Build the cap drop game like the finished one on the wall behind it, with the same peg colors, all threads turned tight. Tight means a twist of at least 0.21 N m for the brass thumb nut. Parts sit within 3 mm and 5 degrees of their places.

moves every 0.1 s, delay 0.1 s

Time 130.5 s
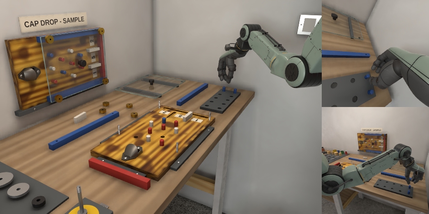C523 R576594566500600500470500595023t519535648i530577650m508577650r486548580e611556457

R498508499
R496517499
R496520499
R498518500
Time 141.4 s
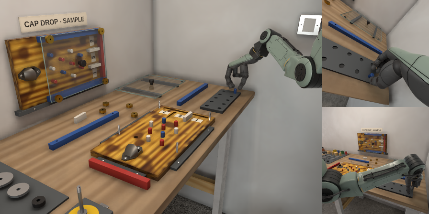C523 R587602559500600499426500568023t519535649i531577650m508577650r486548579e619557457

R500504499t500505500i500496500m500495500
R500502500
Rt500505500i500496500m500495500
R500500500t500504500i500496500m500495500
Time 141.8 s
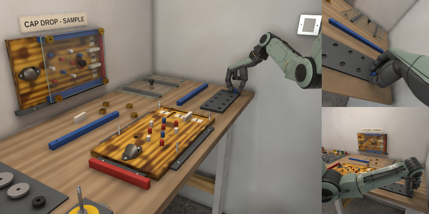C523 R587605559500600500426500567016t520538649i531574650m508573650r486548579e619557457

Rt500504500i500496500m500495500
Rt500504500i500496500m500495500
Rt500504500i500496500m500495500
Rt500499500i500495500m500499500
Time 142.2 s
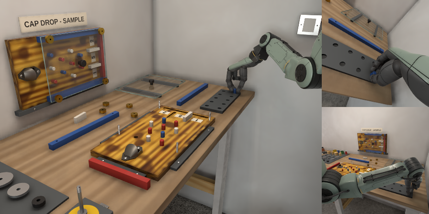C523 R587605559500600500426500567007t520543649i531570650m508568650r486548579e619557457

R500498500t500504499i499499500m500499499
R500488500t501509497i499498499m500498498r500501497
R498477498t501510497r500500496
R491469491500501500500i499497498
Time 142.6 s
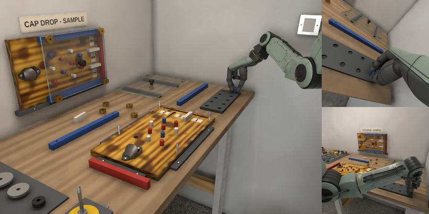C523 R587603559500600500426500568005t520544649i531569650m508566650r486549579e619557457

R482466482500502500500t500508498i499494498m500496499r500500497
R473474472500502500500r500500497
R466485465499503500500t501509497m500495498r500500497
R462495462499503500500t501511497i499493498r500501497
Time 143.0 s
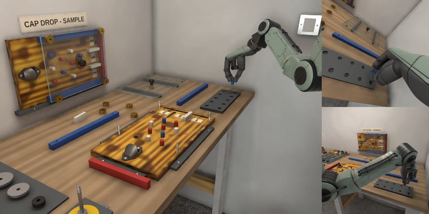C523 R580589551499600501428499569003t520545648i531569650m508565650r486549574e616559452

R461498461499503501500r500501497
R462500461499503501500r500501497
R462501461500503501500r500501497
R462501461500503501500
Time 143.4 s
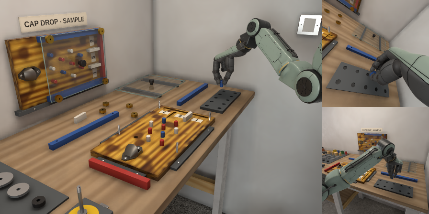C523 R563588534499600500432499573002t520545649i531569650m508565649r486550570e613563440

R462500461499503501500
R461500461499503501500r500501499
R461500461500503501500
R462500461500503500500
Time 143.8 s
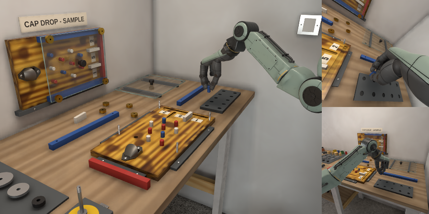C523 R546588517498600500435499576002t520545649i531569650m508565649r486551568e612565430

R462500461499503501500
R462500461499502501500
R462500461500502501500
R462500461500503501500
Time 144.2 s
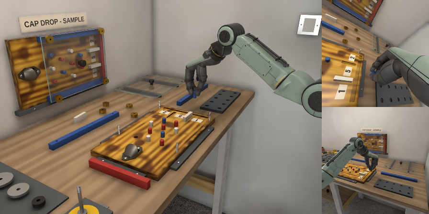C523 R529588499498600500439499579002t520545649i531569650m508565649r486551568e610565424

R462501461499503501500
R461500461499503501500
R461499461499503501500
R462500461499503501500
